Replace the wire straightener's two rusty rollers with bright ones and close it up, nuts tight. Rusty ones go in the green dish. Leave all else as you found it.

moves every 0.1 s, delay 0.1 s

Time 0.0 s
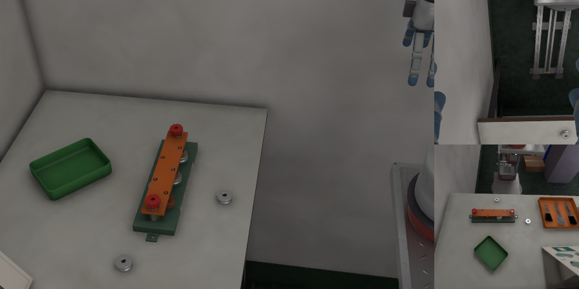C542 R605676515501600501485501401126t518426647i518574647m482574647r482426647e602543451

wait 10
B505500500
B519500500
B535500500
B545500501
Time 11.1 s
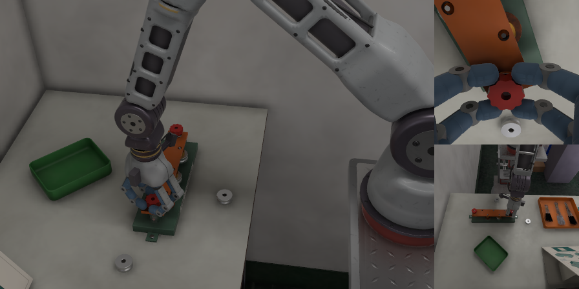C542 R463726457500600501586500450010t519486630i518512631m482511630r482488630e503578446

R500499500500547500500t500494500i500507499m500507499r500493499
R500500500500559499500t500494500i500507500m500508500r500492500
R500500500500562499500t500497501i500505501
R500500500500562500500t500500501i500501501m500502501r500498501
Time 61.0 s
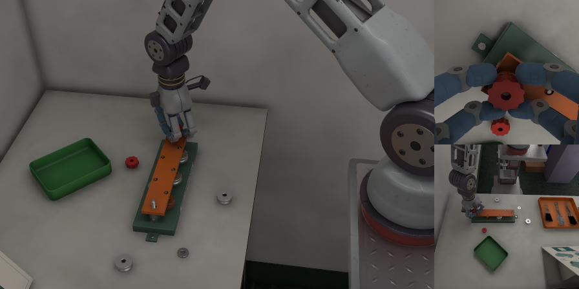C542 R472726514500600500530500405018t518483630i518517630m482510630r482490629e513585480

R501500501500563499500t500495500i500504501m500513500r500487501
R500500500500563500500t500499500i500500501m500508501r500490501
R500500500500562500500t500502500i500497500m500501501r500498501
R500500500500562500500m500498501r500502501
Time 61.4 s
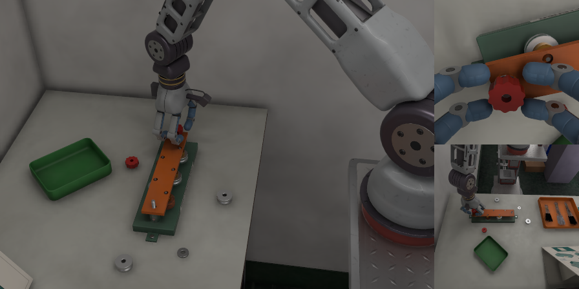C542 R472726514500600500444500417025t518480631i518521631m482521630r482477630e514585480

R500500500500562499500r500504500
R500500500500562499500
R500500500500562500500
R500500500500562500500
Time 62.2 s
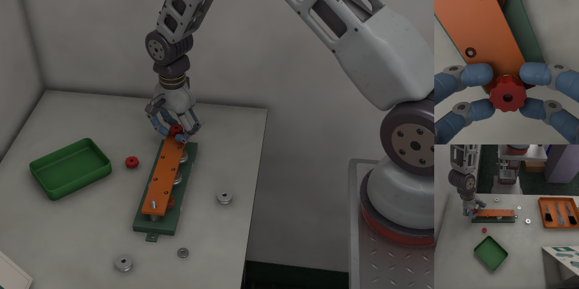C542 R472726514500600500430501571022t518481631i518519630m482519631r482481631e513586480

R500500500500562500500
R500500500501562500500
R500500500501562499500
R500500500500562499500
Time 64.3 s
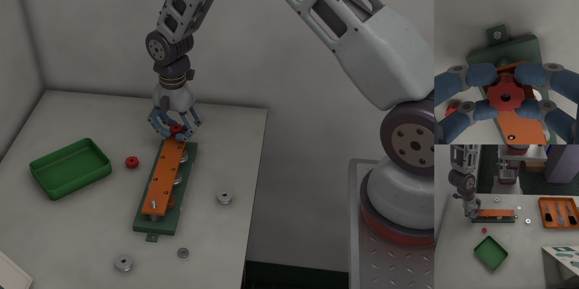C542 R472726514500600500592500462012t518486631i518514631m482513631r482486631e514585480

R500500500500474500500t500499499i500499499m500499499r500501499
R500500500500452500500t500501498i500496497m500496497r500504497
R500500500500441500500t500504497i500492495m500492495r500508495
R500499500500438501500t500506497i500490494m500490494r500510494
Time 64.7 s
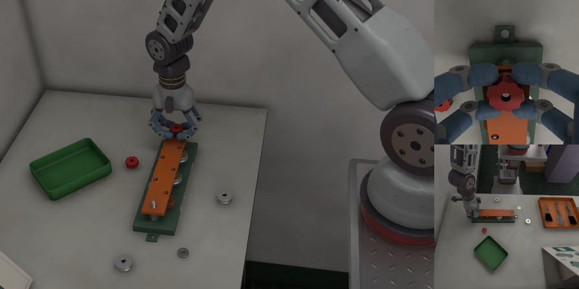C542 R472726515500600500600500507010t518486630i518512630m482511630r482488630e513586480

R500499500500438501500i500491495m500492495
R500499500500438500500
R499499499500438500500m500493496
R500498499500438500500r500508496
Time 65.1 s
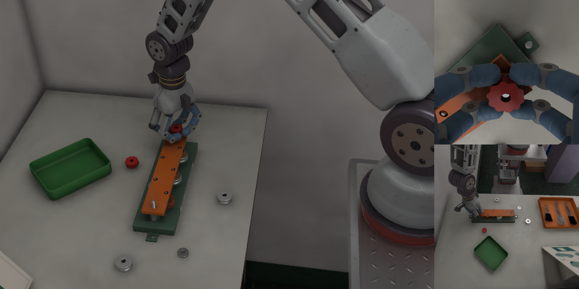C542 R472726515501600500558500582007t518488629i518511630m482509629r482489629e513586480

R500498499500438501500
R500499499500438501500
R500499499500438500500
R500499499500438500500
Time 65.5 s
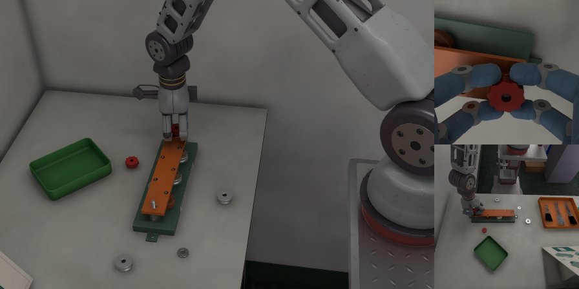C542 R472726515500600501473499596007t518488629i518511630m482509630r482490629e513585480

R500499499499438500500
R500498499500438500500t500503498
R500499499500438500500
R501499499500437500500
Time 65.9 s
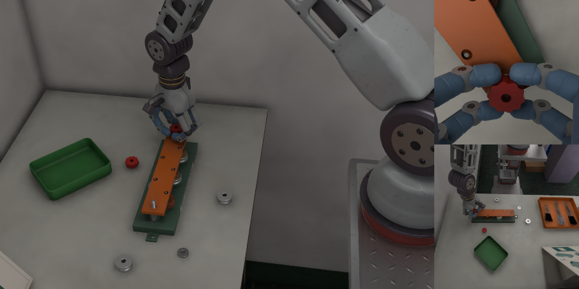C542 R472726515500600501409500540006t518488629i518511630m482509630r482490630e513586480

R501499499500438500500
R501499499500438501500
R501499499499438501500
R501499499499438500500
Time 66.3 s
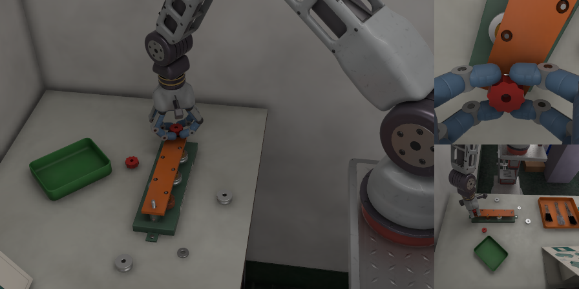C542 R472726515499600500411500454006t518488629i518511630m482509630r482490630e514585480

R501499499500438500500
R501499499500438500500
R501498499500438501500
R501499500500438501500
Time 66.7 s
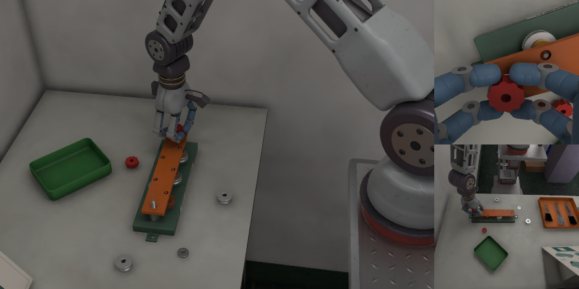C542 R472726514500600500479500402006t518488629i518510630m482509630r482490630e514585480

R501499500500438501500
R501498500500441500500
R501499500500462500500r500508495
R500499500500485500500
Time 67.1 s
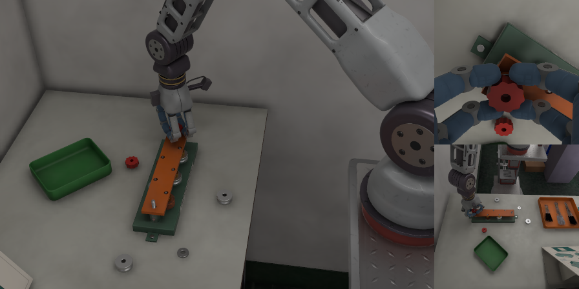C542 R472726514500600500558500419006t518488629i518510630m482509630r482490630e514585480

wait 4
R500498500
hold
hold
R500498500500501500500t500502499i500496498m500496498r500504498
R500498500500502500500t500500501i500499500m500499500r500501500
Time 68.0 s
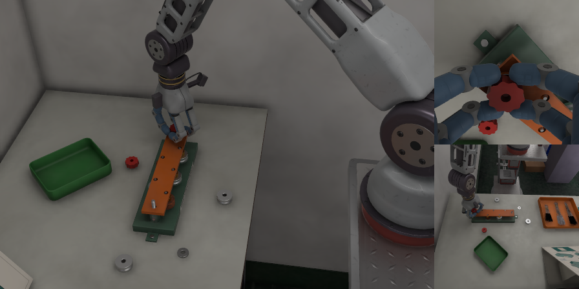C542 R472726514500600500562500422006t518488629i518510630m482509630r482490630e514585480

R500498500500502500500t500499500i500501500m500501500r500499500
R500498500500502500500
R500499500500502500500t500499499i500501499m500501499r500499499
R500499500500507500500t500499499i500501499m500501499r500499499
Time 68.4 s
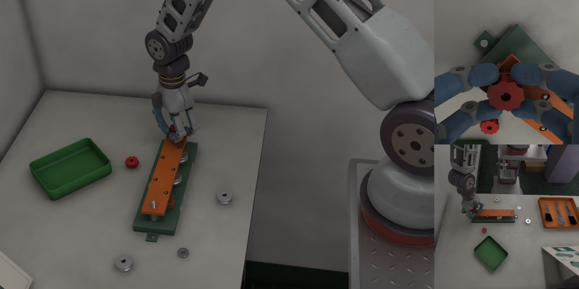C542 R472726514500600500560500420010t519486630i518512630m482511631r482488630e514585480

R500499500500526500500t500495499i500505499m500505499r500495499
R500499500500548500500t500494500i500507500m500508500r500493500
R500500500500559500500i500507501m500508500r500493501
R500500500500562499500t500499501i500503501m500504501r500496501
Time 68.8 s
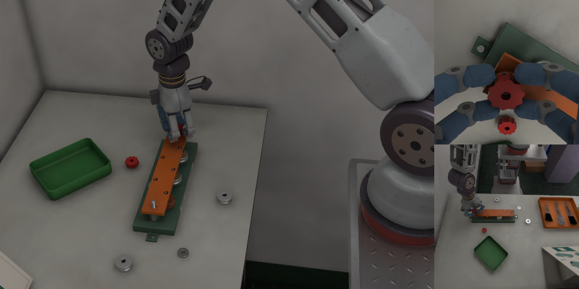C542 R472725514499600500518500402020t518481630i518517630m482517630r482483630e514585480

R500500500500562499500t500501501r500499501
R500500500500562499500m500499500r500501500
R500501500500562500500m500499500
R500500500500562500500
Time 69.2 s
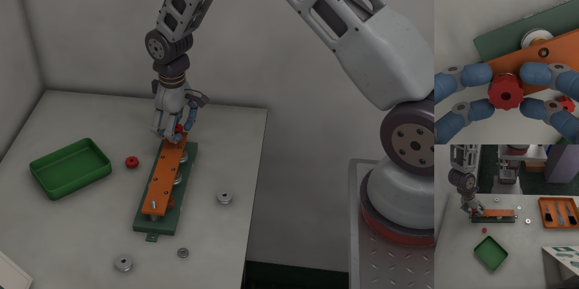C542 R472725514500600500435500424022t519481631i518519631m482519631r482481631e514585480

R500500500500562499500
R500500500500562499500
R500500500500562500500
R501500500500562500500
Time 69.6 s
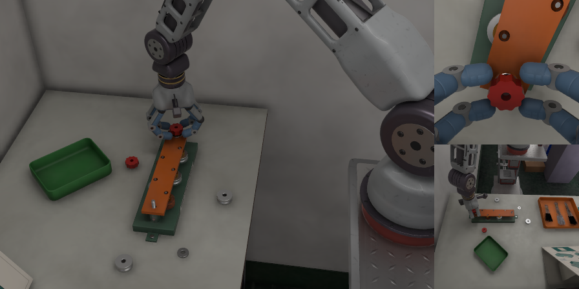C542 R472725514500600500400500502022t519481631i518519631m482519631r482481630e514585480

R500500500500562500500
R500500500500562499500
R500500500500562499500
R500500500500562500500
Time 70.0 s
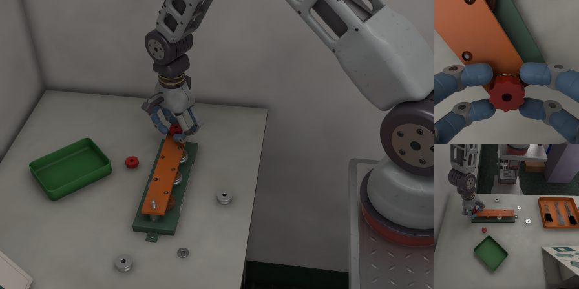C542 R472725514500600500438500578022t519481631i518519631m482519631r482481630e514585480

R500500500500562500500
R500500500500562499500
R500500500500562499500
R500500500501562500500
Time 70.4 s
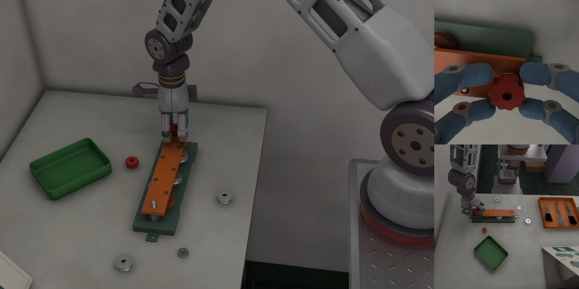C542 R472725514501600500521500598022t519481631i518519631m482519631r482481630e514585480

R500500500501562500500
R500500500500562499500
R500500500500562499500
R500500500500562500500
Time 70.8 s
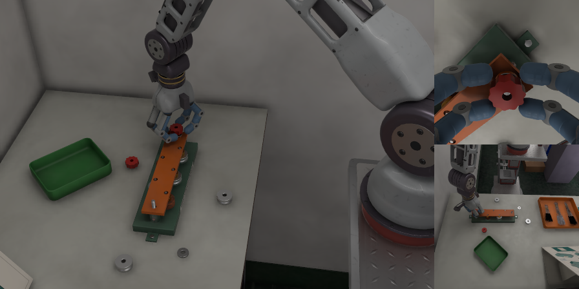C542 R472725515501600500589500545022t519481631i518519631m482519631r482481630e514585480

R500500499500562500500
R500500500500558500500
R500500500500538499500
hold
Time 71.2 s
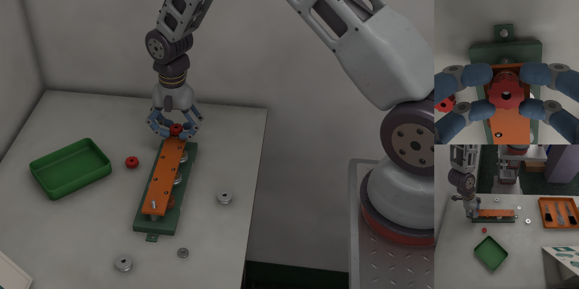C542 R472725514500600500593500464022t519481631i518519631m482519631r482481630e514585480

R500500500500503500500
hold
hold
hold
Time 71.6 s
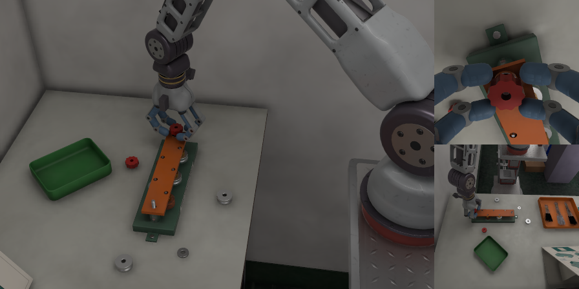C542 R472725514500600500591500459022t519481631i518519631m482519631r482481630e514585480

hold
hold
R500501500
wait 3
R500500500500499500500t500503500i500497500m500497500r500503500
R500500500500498500500t500505500i500495500m500495500r500505500
R500500500500497500500i500495500m500495500
